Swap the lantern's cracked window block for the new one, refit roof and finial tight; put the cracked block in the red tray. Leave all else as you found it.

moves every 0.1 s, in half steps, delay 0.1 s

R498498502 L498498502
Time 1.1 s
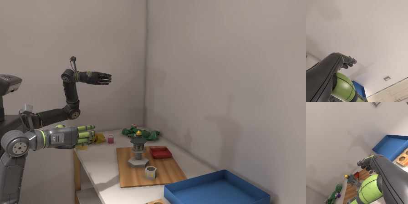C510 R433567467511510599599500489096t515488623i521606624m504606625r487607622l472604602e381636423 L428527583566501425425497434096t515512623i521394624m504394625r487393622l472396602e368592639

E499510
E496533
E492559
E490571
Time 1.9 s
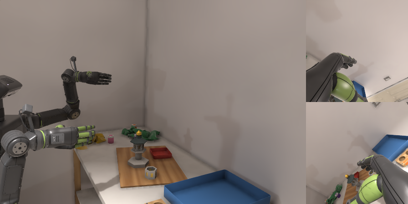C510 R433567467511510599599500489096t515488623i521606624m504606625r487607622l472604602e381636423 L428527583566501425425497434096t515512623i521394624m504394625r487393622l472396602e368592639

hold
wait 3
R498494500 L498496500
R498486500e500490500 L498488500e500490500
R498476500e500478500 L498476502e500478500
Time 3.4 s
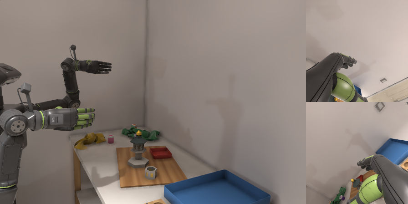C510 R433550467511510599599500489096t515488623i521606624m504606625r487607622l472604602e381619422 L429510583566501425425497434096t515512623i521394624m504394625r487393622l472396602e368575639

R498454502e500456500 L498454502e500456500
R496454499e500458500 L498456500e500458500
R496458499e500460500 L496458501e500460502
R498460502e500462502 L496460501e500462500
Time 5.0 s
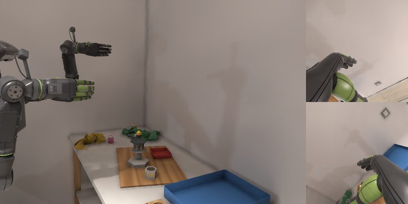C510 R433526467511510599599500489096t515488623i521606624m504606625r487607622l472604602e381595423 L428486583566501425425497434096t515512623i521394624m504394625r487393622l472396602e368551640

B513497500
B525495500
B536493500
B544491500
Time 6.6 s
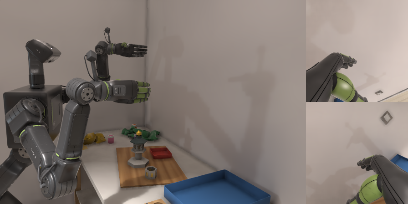C510 R483525465511510599599500489096t515488623i521606624m504606625r487607622l472604602e432595420 L478485580566501425425497434096t515512623i521394624m504394625r487393622l472396602e418550637

hold
hold
hold
hold
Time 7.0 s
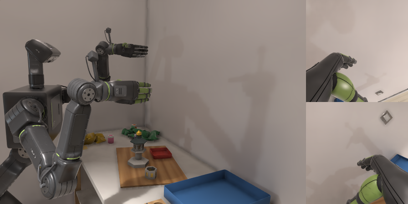C510 R485526465511510599599501489096t515488623i521606624m504606625r487607622l472604602e432595420 L480486580566501425425496434096t515512623i521394624m504394625r487393622l472396602e419551637

hold
hold
hold
Ri501500500r500495501
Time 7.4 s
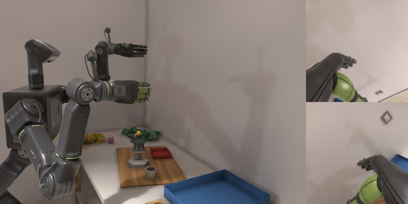C510 R484526465511510599599500489096t515488623i521606624m504606625r487607622l472604602e432595420 L479485580566501425425497434096t515512623i521394624m504394625r487393622l472396602e419551637

Rm501500500r500472499l501485506
Ri502500500m502500500r501440477l505454502
Rr502442452l507437477
Rr505468448l506454454
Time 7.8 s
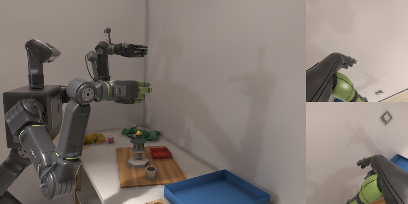C510 R484526465511510599599500489096t515488623i523605624m505606625r485557610l473570608e432595420 L479486580566501425425497434096t515512623i521394624m504394625r487393622l472396602e419551637

Rr502494469l504483458
Rr500500490l501500481
Rr500500498l500502495
Rr500500499l501500498
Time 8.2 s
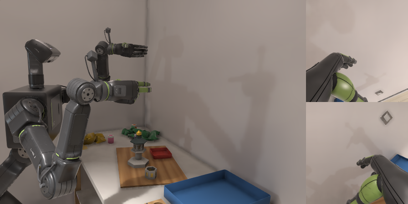C510 R484526465511510599599500489096t515488623i523606624m506606625r490540567l478539562e432595420 L479486580566501425425497434096t515512623i521394624m504394625r487393622l472396602e419551637

Rr500500499 Li499500500m500513500r500505501
Rl500500498 Li496500500m500539491r500528499l501515506
Li495500500m501556468r501560478l505546502
Li496500500m502545454r502558452l507563477
Lm502521461r504532448l506546454
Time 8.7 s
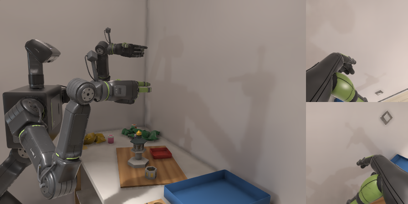C510 R484526465511510599599500489096t515488623i523606624m506606625r490540566l478539560e432595420 L479486580566501425425497434082t515512623i518394624m504435614r486428618l473416609e419551637

Lm501505480r502507468l503516460
Lr500500489l501501482
Ll500498495
R497500504t500509501i500488501m500491500 L498502500t500491501i499514501r500500499l501500496
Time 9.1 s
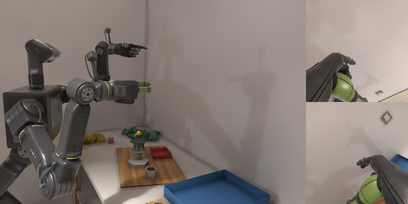C510 R484526465511510599599500489096t515488623i523606624m506606625r490540566l478539559e432595420 L479486580566501425425497434072t515512623i516395624m506456575r490460567l478461564e419551637

R497502510496502501500t500512501i500485501m500488500 L498512498504500503500t500488501i499517501
R497508520491504505500t500514501i501487500m500488500 L497526495509500507500t500486501
R497518536484508510500t500512500i501489500m500488500 L495546491514500512500t500495500i500501500
R498526550480512513500t500513500i500488500m500488500 L496564485520502515500t500489501i501511501m500500498r500500499l500500499
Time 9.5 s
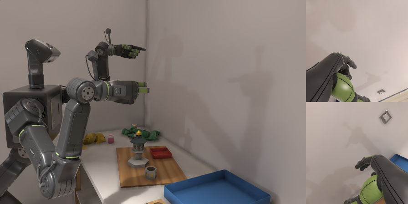C510 R484527467512513598599502487078t515500624i523591625m506595625r490540566l478539559e431594420 L479489579566505425425497434052t515500624i515411625m506456575r490460566l479461560e418551637

R499530562475514516500t500512500i500488500m500488500e510470489 L497580481525502520500t500497500i500501500m500500499r500499500l500499500
R500534567473516518500t500511500i500495500m501488500e519462495 L497590479527502522500t500492500i500508500r500500499l500500499
R500536569471516518500t500503500i500496500m501495500e525456498 L497594479529502523500t500501500i500495500m500500501r500500501l500500501
R498538568471516518500t500502500m500496500e533452509 L497594477529502523500t500502500
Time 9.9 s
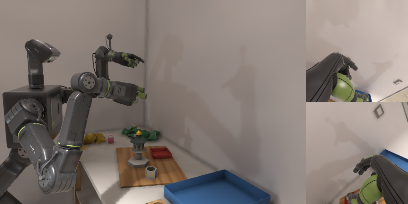C510 R485534479519532593597510476049t515515624i524578625m506580625r490540566l478539559e433588417 L479506575563527427425498434042t515493625i515415625m506456574r490460566l479461559e417554639

R498538566471516520500 L498594475529502523500
R500536567471516520500t501514498i499493499m500492498r500501498l501500499e545440523 L498594475529502523500
R500536569471516518500t500503500i500498500m500498500r500500499l501500500e543434523 L497594477529500523500l500500499
R500538569473514518500t500499500i500501500m500501500e542428533 L495594479527500520500
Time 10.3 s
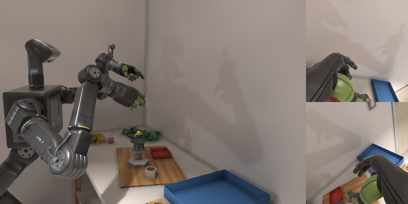C510 R485544493524555580591516462040t515519624i523574625m506574625r490540566l479539559e441577421 L479529571556552435424499435045t515494625i515412626m506456574r490460567l479461560e417557638

R500538569473514520500r500500501l500500501e545432547 L493594481524502518500
R499538571471516520500e546428558 L492596487520502517500
R499538573471516520500e544428567 L489598494514500512500
R499538571471514518500e537434576 L484598500509500507500
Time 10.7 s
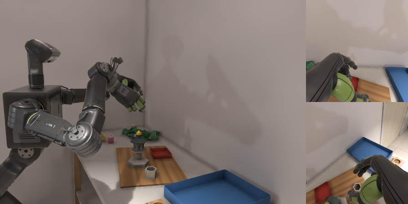C510 R485553507524573564583518448042t515518624i523575625m506575625r490540566l479539560e451562430 L478551567546570446424500435046t515495625i515412626m506456574r490460567l478461559e419561637

R499540571471514518500e530434579 L479600503505500505500
R499538571471516520500e524428585 L479602507504500503500
R499538571471516520500e516430592 L479602507
R500540569471514520500e509440599 L476602509
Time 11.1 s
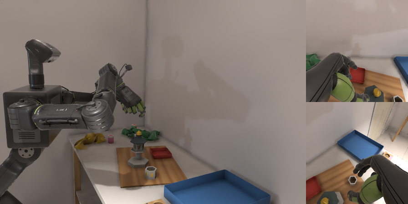C510 R485562522520588543574515434042t515518624i523575625m506575625r490540566l479539560e457546448 L475573568544574449424500435046t515495625i515412626m506456574r490460567l478461559e412571641

R502540569473514518500e502448604 L476602509
R502538569473516518500e495458613 L478600509
R502540569473516518500e488466622 L479600507
R503542563473514516500e482482617 L484596502
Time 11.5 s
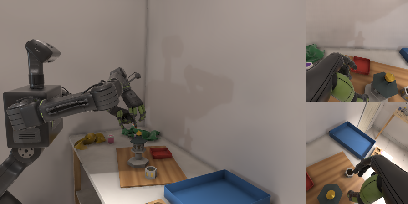C510 R486571536511597520563509423042t515518624i523575625m506575625r490540566l479539560e458535471 L470595570544574449424500435046t515495625i515412626m506456574r490460567l478461559e400582645

R502542553478512515500e480500604 L493584493
R500544538484508512500e483514582 L505574483
R501544522491506507500e490522553 L517562470
R500536510495504503500 L524548463
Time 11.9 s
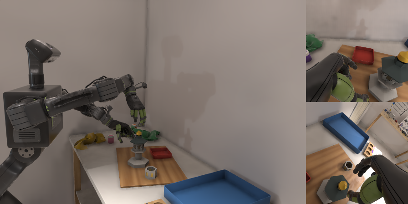C510 R486581548501600502555501417042t515518624i523575625m506575625r490540566l479539560e454534493 L469615569544574449424500435046t515495625i515412626m506456574r490460567l478461559e394590644

R498524502 L524540465
R496512499 L521530471
R496504499 L513518480e515510484
L506510489
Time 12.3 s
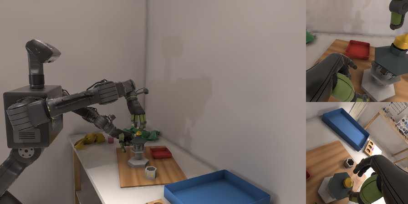C510 R486587550499600500554500416042t515518624i523575625m506575625r490540566l479539560e453537497 L475624562544574449424500435046t515495625i515412626m506456574r490460567l478461559e399598637

R498498498
hold
hold
hold
hold
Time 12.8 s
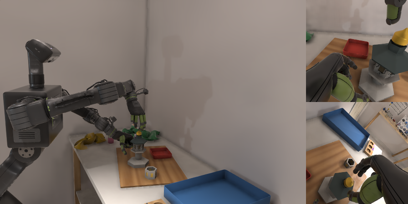C510 R486588550500600500554500416042t515518624i523575625m506575625r490540566l479539560e453537497 L476626561544574449424500435046t515495625i515412626m506456574r490460567l478461559e400598636

R497496495 L499496496
L499494496
R499496496
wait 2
R498502498t500503500i500497500m500497500 L501500492
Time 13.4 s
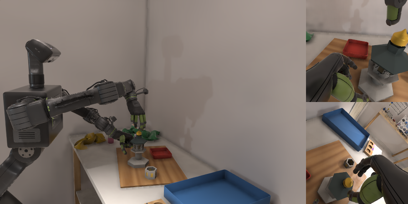C510 R486587549500600500554500416042t515518624i523575625m506575625r490540566l479539560e454537496 L476625561544574449424500435046t515495625i515412626m506456574r490460567l478461559e400598636

R499508496t500510499i500496500m500496500r500500499l500500499 L508502487
R501518496t500503500i500498500m500498500r499500500l501500500 L518504476502500500500
R501524496t501513498i500494499m500495499r500500499l500500499 L525506469
R501526496t500497500i500501500m500500501r500500501l500500501 L525508467
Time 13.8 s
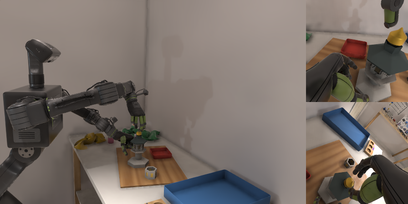C510 R486589549500600500554500416033t515524624i523572625m506572625r490540566l479539559e454538496 L478626559544574449424500435046t515495625i515412626m506456574r490460567l478461559e403599634

R501522496500500498500i500501500m500501500 L523512471
R498516498t499493501 L513514480
R498508498m500501500 L503518490
R498502498r500500499 L498520498e498502500
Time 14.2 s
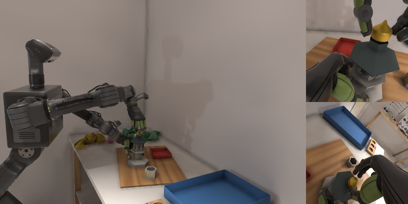C510 R487595549500600500554500416034t515522624i524572625m506572625r490540567l479539560e455541496 L483629553543575449424500435046t515495625i515412626m506456574r490460567l478461559e407603628

Rl500500499 L496518501
L496520501t499493500i500507500m500500499r500500499
L496522501t499483499i500517499m500500497r500500497l501500498
L498522500t499473497i500526497
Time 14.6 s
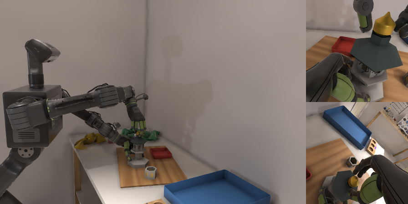C510 R486595549501600500554500416036t515521624i524572625m506572625r490540566l478539559e455541496 L483631553545574449424501435046t518495625i517411626m506456574r490460566l478461559e406603628

Lt497476498i499524498m500500497r500500497l501499497
Lt497479499i499520499m500500497r500500497
Lt496484499i498515499m500500497r500500497l500500498
Lt496488500i498511500m500500497r500500497l500500498
Lt496491500i498509500m500500497r500500497l500500498
Lt495493500i497507500m500500497l500499498
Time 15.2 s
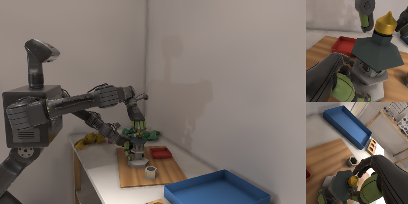C510 R486595549501600500554500416036t515521624i524572625m506572625r490540566l478539559e455541496 L483631553545573449424501435046t520495625i518412626m506456568r490460560l479460555e406603628

R502500498 L496520499t495494500i497505500r500499499
Lt495495500m501500500r499498500
Lt495496500i497504500m500500502l500500501
Lt495497500i497503500m500500503r500500502l500501502
Lm500500503
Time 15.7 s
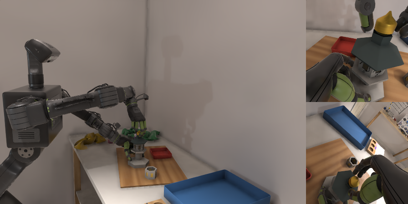C510 R487595549501600500554500416036t515521624i524572625m506572625r490540566l478539559e455541496 L483631553545573449424501435046t520495624i518412626m507456566r490459559l479459553e406603628

Rt500503500i500499500m500498500 Lt495498500i497502500m500500503r500500503l501501502
R500496500t501513497i500495499m500494498r500500498l501500499 Lr500500502l501500502
Rt500505500i500496500m500495500r500500501l501500500 Lm500500502r500500502
R500496498t500502501m500496501r500500501 Ll500500501
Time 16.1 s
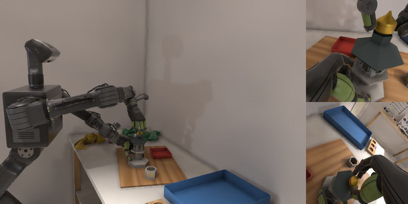C510 R487595549501600500554500416026t515528623i524569625m506569624r490540565l479539559e455541496 L483631553545573449424501435046t520495624i518412626m506456570r490459562l479460556e406603628

Rt500495501i500498501m500497501l500500501 Lr500500501l500500501
Ri500497500m500495500 Lm500500501
Ri500496500m500494500 Ll500500501
Ri500495500m500495500 Li497502500
